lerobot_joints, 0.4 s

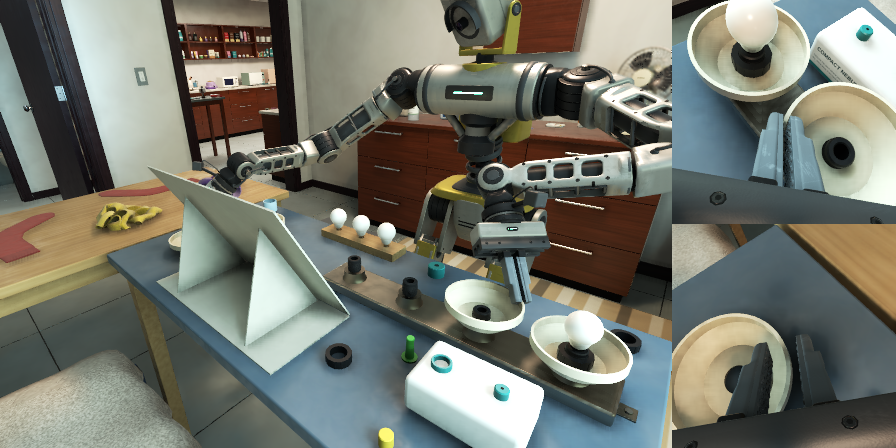R joints 32 45 -18 66 -151 47 26, 606 -534 55, 68 -30 -66, -41 -91 0, 22. L joints 71 51 -97 123 -155 102 117, 445 281 95, 55 50 -67, 68 -74 0, 4. Torso joints 416. Base. Camera 999 422 450, -65 -65 -40, -69 72 -4
{"right_j1.pos": 31.6, "right_j2.pos": 45.5, "right_j3.pos": -18.5, "right_j4.pos": 65.7, "right_j5.pos": -151.3, "right_j6.pos": 46.6, "right_j7.pos": 26.1, "right_grip.pos": 20, "left_j1.pos": 70.8, "left_j2.pos": 51.1, "left_j3.pos": -97.4, "left_j4.pos": 122.9, "left_j5.pos": -155.0, "left_j6.pos": 101.7, "left_j7.pos": 117.5, "left_grip.pos": 4, "t1.pos": 416.5, "forward.pos": 0.0, "left.pos": 0.0, "turn_left.pos": 0.0}

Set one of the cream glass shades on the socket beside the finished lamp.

{"right_j1.pos": 31.3, "right_j2.pos": 44.6, "right_j3.pos": -18.8, "right_j4.pos": 63.8, "right_j5.pos": -151.9, "right_j6.pos": 44.7, "right_j7.pos": 26.1, "right_grip.pos": 20, "left_j1.pos": 69.5, "left_j2.pos": 50.8, "left_j3.pos": -98.0, "left_j4.pos": 121.9, "left_j5.pos": -156.4, "left_j6.pos": 100.6, "left_j7.pos": 118.1, "left_grip.pos": 0, "t1.pos": 416.6, "forward.pos": 0.0, "left.pos": 0.0, "turn_left.pos": 0.0}
